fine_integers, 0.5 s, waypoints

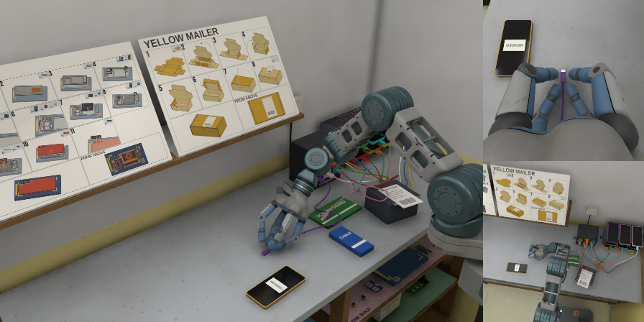R 346 -539 29, 71 2 -71, -48 -72 -50, 26, tips 0 -26 157, 26 0 157, 0 19 158, -19 0 158. Base. Camera 1098 218 854, -57 -67 -47, -76 66 -1
34568,-53892,2932,-24654,9845,-10109,2568,0,-2595,15719,2572,0,15698,0,1873,15782,-1880,0,15791,0,0,0

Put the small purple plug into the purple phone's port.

35037,-53852,2502,-24655,9842,-10110,2470,0,-2601,15717,2583,0,15694,0,1749,15773,-1757,0,15782,-2,0,0
